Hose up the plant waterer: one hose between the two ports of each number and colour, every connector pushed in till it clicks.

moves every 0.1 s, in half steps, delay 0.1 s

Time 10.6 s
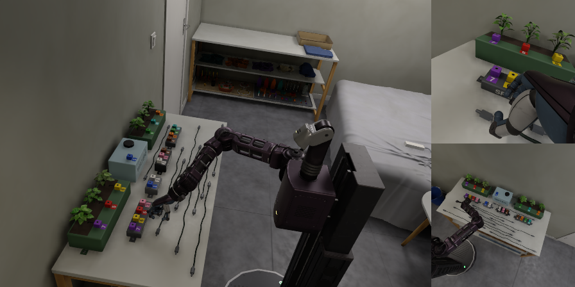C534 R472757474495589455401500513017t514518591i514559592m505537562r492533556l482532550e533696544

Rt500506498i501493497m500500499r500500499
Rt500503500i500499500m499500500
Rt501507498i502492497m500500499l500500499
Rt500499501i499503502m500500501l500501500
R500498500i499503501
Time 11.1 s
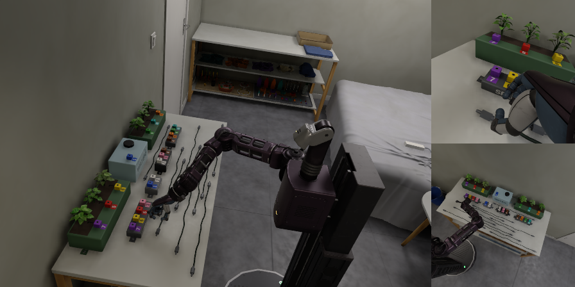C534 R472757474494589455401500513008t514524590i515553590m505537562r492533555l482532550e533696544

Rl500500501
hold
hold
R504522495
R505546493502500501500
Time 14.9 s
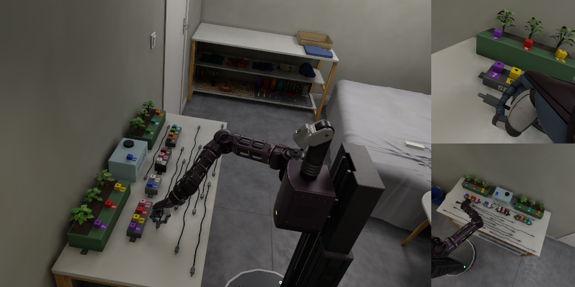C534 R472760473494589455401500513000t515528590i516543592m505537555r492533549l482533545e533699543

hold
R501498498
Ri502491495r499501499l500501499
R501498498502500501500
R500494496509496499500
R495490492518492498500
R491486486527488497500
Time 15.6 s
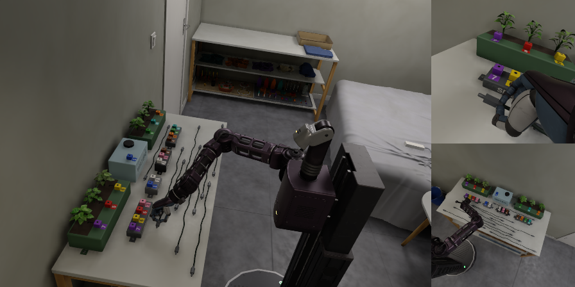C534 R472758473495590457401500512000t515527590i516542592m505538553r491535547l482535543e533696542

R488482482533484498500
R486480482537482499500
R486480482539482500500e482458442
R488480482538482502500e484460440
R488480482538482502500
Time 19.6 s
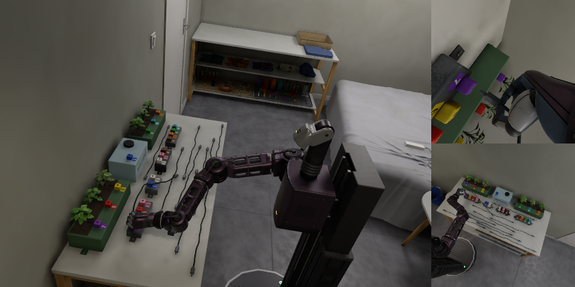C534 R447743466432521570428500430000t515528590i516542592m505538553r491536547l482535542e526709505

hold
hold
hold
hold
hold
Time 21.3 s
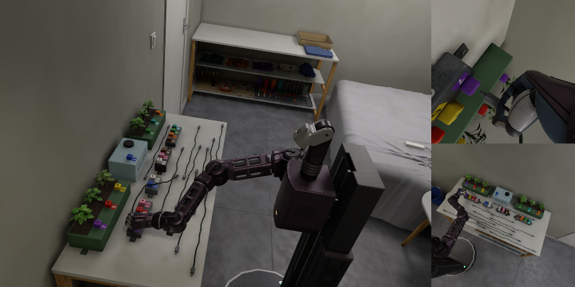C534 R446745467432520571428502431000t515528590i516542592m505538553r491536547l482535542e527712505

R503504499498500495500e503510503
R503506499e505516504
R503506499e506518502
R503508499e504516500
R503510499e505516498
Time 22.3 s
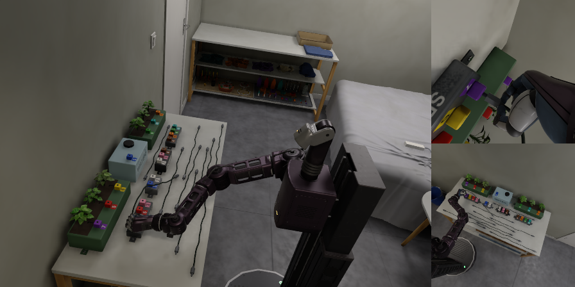C534 R446748466433522570428502430000t514528590i516543592m505538553r491536547l482535542e529718505

Rt503516492i504484488
Rt503517491i504483487
R499508502
R499512502
R499516502e507516498
R502518501e509522499
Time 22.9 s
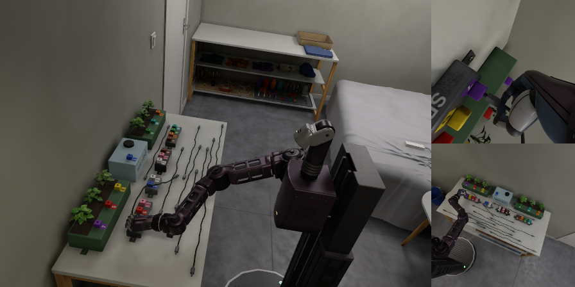C534 R446748466433522570428502430000t514529590i516543592m505538553r491536547l482535542e529719504

R502520501e509520499
R502520501
R499522502
hold
R501520503
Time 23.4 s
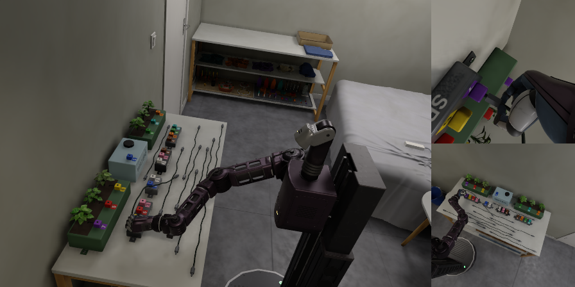C534 R446749466432522570428502430000t513529590i516543592m505538553r491536547l482535542e530721504

hold
hold
hold
hold
R502522505
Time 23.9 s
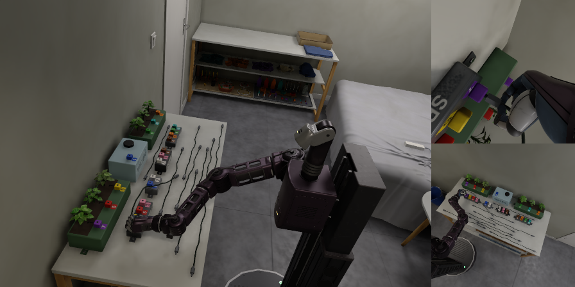C534 R446749466432522570428502430000t513529590i516543592m505538553r491536547l482535542e530721504

R503522508
hold
R502524505
hold
R501516503
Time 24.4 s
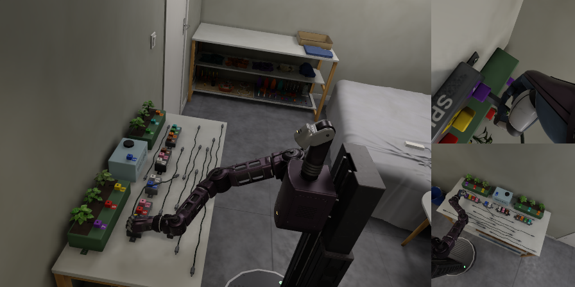C534 R446750467432522570428502430000t513529590i516543592m505538553r491536547l482535542e530722505

hold
hold
R502508501
R500502500
R500498500
R501496498500500500500
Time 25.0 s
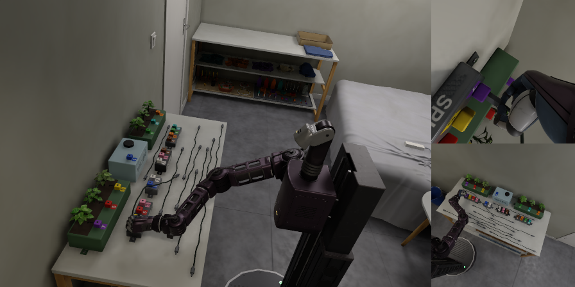C534 R446750467433522570428502430000t514529590i516543592m505538553r491536547l482535542e530722505

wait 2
Rt502515492i503486489r500500501l500500501
Rt501506497i501497495m500499504r500498502
Rt500496500i499510499m500499508r500499505l501498504
Rt500492501i498515499m500499505r500498507l501498506
Rt499491502i498515500m500500503
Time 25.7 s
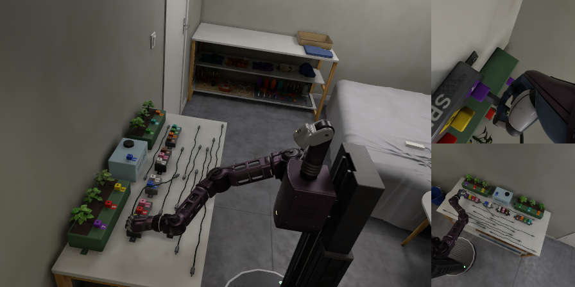C534 R446750467433522571428502431000t515528590i516545591m506537556r492534549l482535544e530721505

Rt500494501i499509501m500500502
Rt500498500i500502501m500500503r500500502
Ri500499500l500500501
R503498499
Re494484500
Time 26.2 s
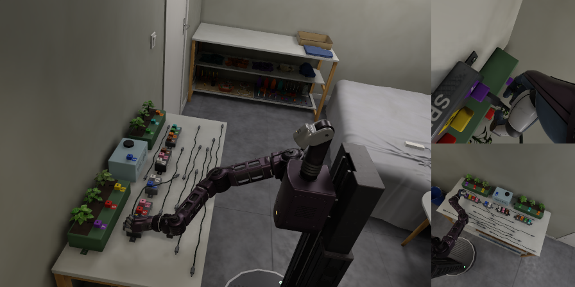C534 R446749467433522570428502430014t514520591i514558592m506536562r492533555l482533549e530721505

Re490474498
R506496496
R514492486e495486496
R524488477499500497500
R530480471496502494500
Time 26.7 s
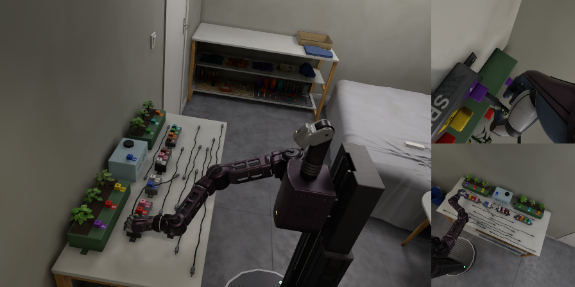C534 R447749466433522570428502430014t514520591i514558591m505536562r492533555l482533550e529717504

R536468469487504489500
R541456466479506483500
R543452478474508479500e482436508
R540464513476510478500e475398525
R534474545476514478500e481392544
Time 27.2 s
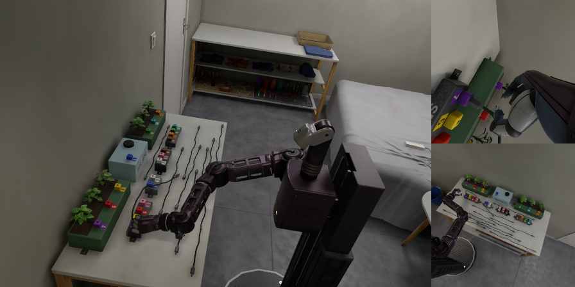C534 R456741458438539568426501433014t514520591i514558591m505536562r492533555l482533550e527711505

R526490570474516477500e494420566
R520498581472518478500e500440571
R517504590471522480500
R516504592471524480500
R517508590472526483500
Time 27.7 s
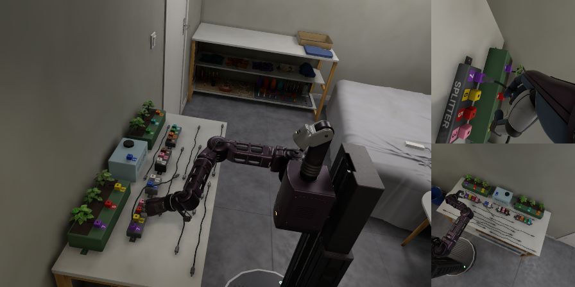C534 R463739475457564564418501443014t514520591i514558591m505536562r492533555l482533550e525692521

R517506590473528485500
R515506587476532489500
R515506587478534491500
R516506586479534492500
R516506586479534494500
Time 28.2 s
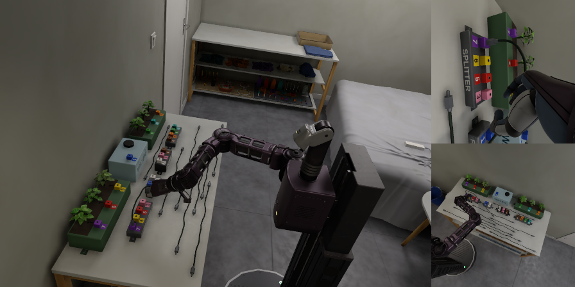C534 R467742498480581555406501465014t514520591i514558591m505536562r492533555l482533550e531694540

R515506583482536495500
R514506580484538498500
R515504577485538499500
R516506575487538499500
R515504572491540501500
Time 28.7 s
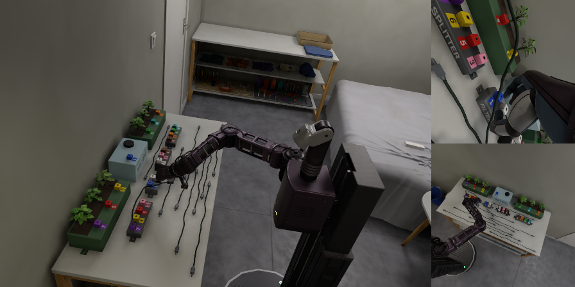C534 R472744519499590544400501497014t514520591i514558591m505536562r492533555l482533550e539696553

R513504572492540503500
R513504567492540503500
R515508568493540502500
R516510569496536500500
R518518571497530501500
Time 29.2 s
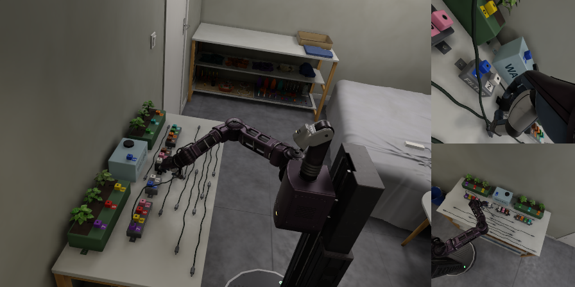C534 R475746537511593534405500531014t514520591i514558591m505536562r492533555l482533550e543691559

R519528563499518502500
R518538554
R515534538502502501500
R512524524
R506512511
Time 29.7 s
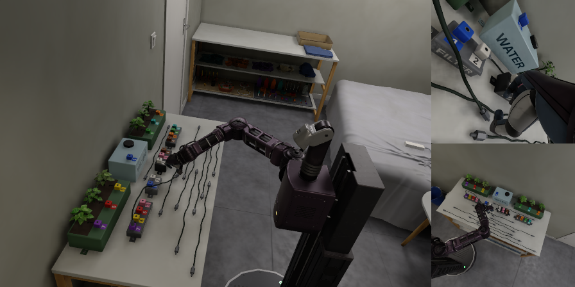C534 R480753552516594531411500545014t514520591i514558591m505536562r492533555l482533550e549693564

hold
hold
hold
R502518501e495500496
R501540503500498500500e492504493
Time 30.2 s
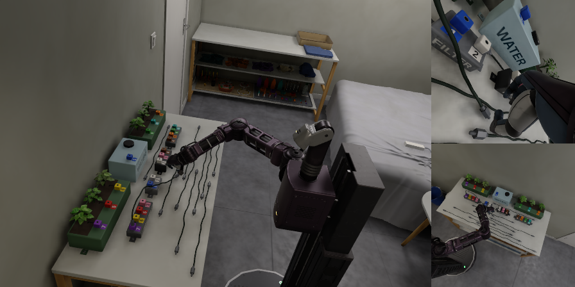C534 R480755554516594531411500545014t514520591i514558591m505536562r492533555l482533550e550694565

R501552503e492510493
R502550501e494518493
R502538501e499522497
R502524501e499514497
hold
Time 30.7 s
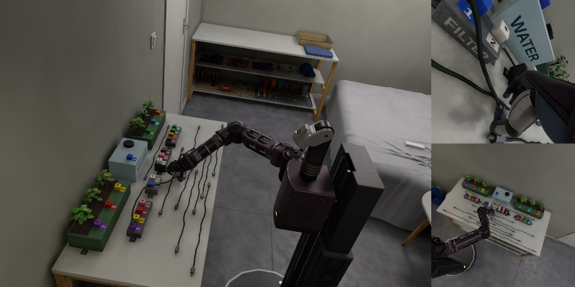C534 R480766555516594531410500544014t514520591i514558591m505536562r492533555l482533550e548697563

hold
hold
Rt500505499i500495500
hold
Rt500505500
Ri500495500
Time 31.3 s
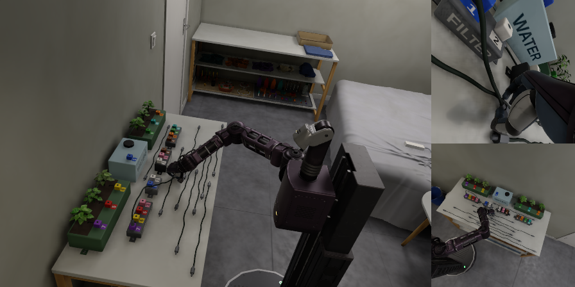C534 R480768555515594531410500544008t514524590i515554591m506536562r492533555l482533550e548698563

Ri500495500
Rt500501500i501495500
Rt500502500i501495500
Rt500503500i500495500
Rt500504500i500495500
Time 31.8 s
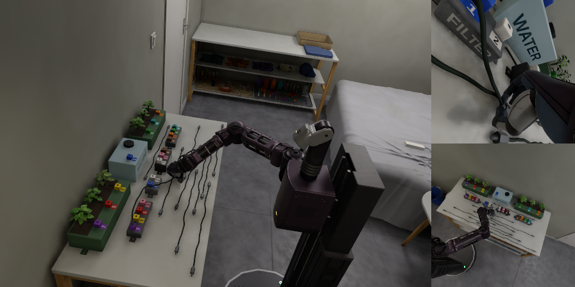C534 R480768555515594531410500544002t514527591i516547592m506536562r492533555l482533550e548698563

Rt500504500i500496500
Rt501506497i501494497r500500499
Rt502513493i503488492m500500498r500500498l500500498
R501496496t503518488i504483487m500500497
R501484496r500500497l501500498
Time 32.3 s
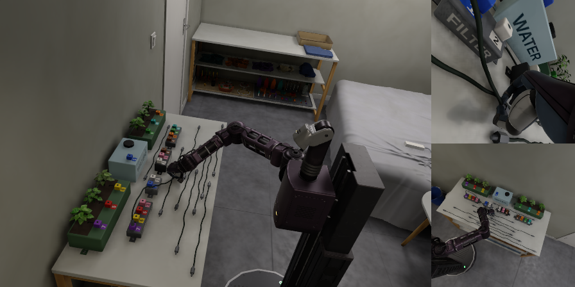C534 R480768555515594531410500544000t515529591i516545593m506536561r492533554l482533549e548698563

R498466495t502513493i503487492m500500497l501501498
R488448480495502502500t501508496i502492495m500500497r500500498
R481436465487502506500r500500498l500500498e493464497
R501436453481504510500m500500497r500500498l500500498
R531442452478506513500r500500498e524446520
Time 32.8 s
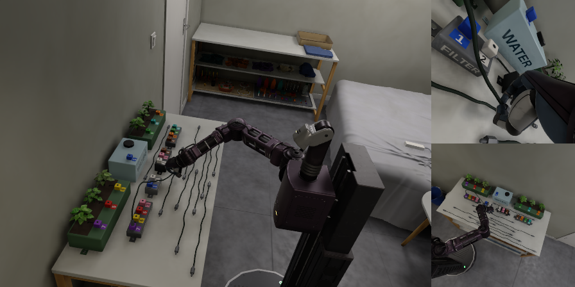C534 R478757550513596526411500545000t515529591i516544592m506537557r492533551l482534546e548694563

R571462465476506512500t501510495i502491494m500500498r500500498l500500498e551458541
R597480477476506512500t501511494i502489493m500500498r500501498e575480557
R611492485476506512500t502513493i503488492m500501498l500501498e586506559
R608496486479506511500t502515492i503487491
R590496488481504510500t502516491i503485489r500501499
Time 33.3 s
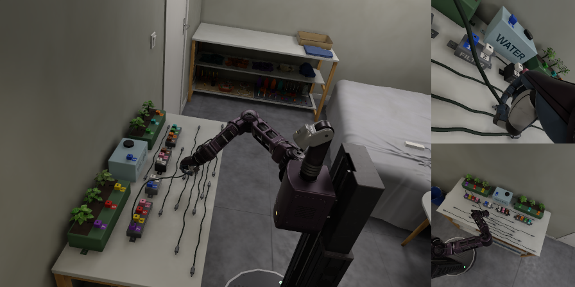C534 R497750543503600506413499550000t515529590i516544592m506537553r492534548l482534543e561687573

R568498492484504507500t502518490i504484488
R536498495
Rt502513493i503488492r499501499
Rt501508496i502492495m500500499l500501500
hold
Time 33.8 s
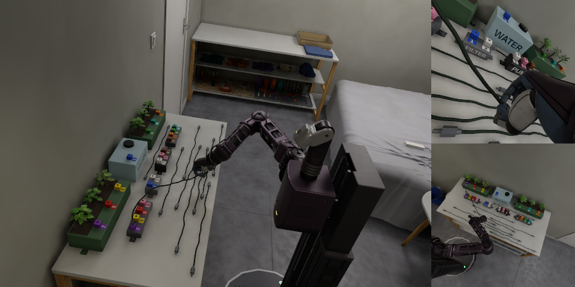C534 R509750541498600497414500551000t515530590i516544592m506538553r492535547l482535543e574689580

hold
Rr500501500
hold
B500499501
B502497508
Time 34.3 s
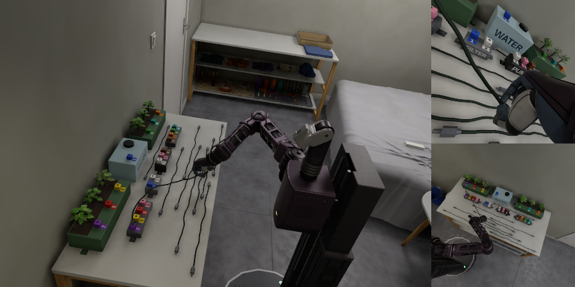C534 R509750541499600497414500551000t515529591i516544592m506538552r491536547l482536543e574689580

B504493521
B507488536
B510484550
B513480561
B515477570
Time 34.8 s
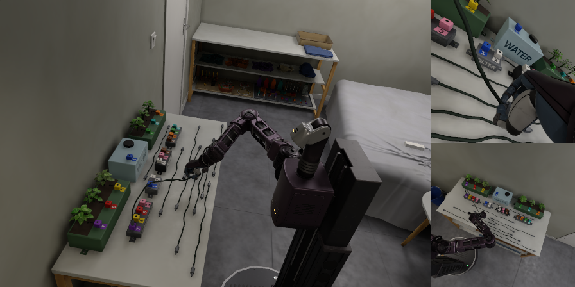C534 R498750534499600497409500541000t515529591i516544592m506538552r491536547l482536543e561689580

B517476575
B517476576
B516477574
B514479567
B513481559
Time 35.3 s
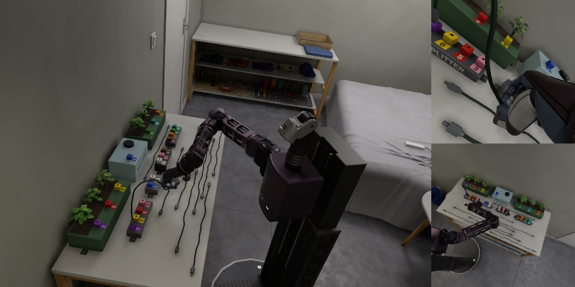C534 R476750513500600497401501516000t515529591i516544592m506538552r491536547l482536543e525689574

B510484547
B507489534
B504494519
hold
hold
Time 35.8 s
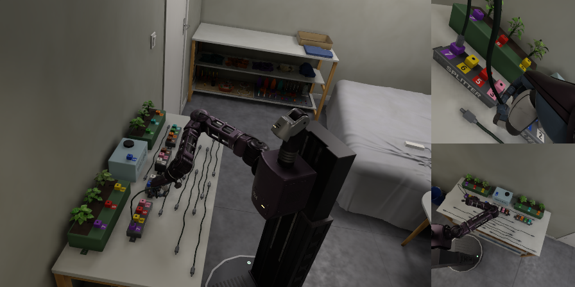C534 R467750501500600497400501503000t515529591i516544592m506538552r491536547l482536543e505689566

hold
hold
hold
hold
hold
R503476499491500501500
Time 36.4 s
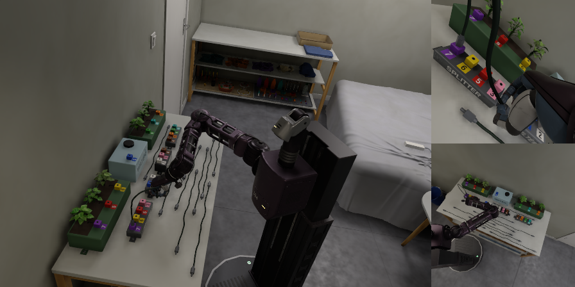C534 R468750501500600497400500503000t515529591i516544592m506538552r491536547l482536543e505689567

R501450498482502502500
R499420497471502502500
R494406493465502502500
R472408485461502502500
R446426473459504501500
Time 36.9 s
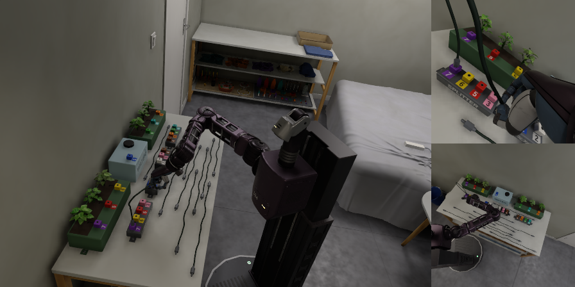C534 R467736500499598479400500504000t515529591i516544592m506538552r491536547l482536543e511688573

R423456462459504501500
R408480456460502504500t501510495i502491494e475498475
R403498456462502505500t501511494i502489493m500500501e469502469
R403504456460504504500t502513493i503488492e464506460
R406506455460504504500t502515492i503486491e463514458
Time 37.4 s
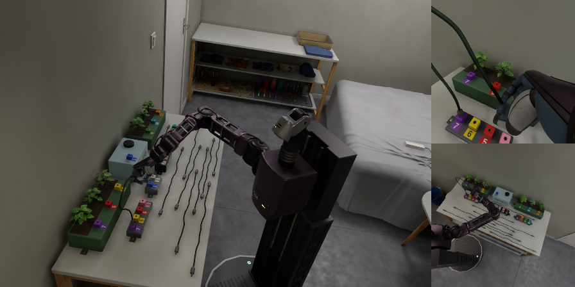C534 R447725490497584446400500506000t515529591i516544592m506538552r491536547l482536543e508687570

R406506455460504504500t502516491i503485489e459518450
R402506454460504504500t503517490i504484488e457520440
R405508452462504505500e456524431
R415518443466504506500t502517490e457528423
R428528436473504504500
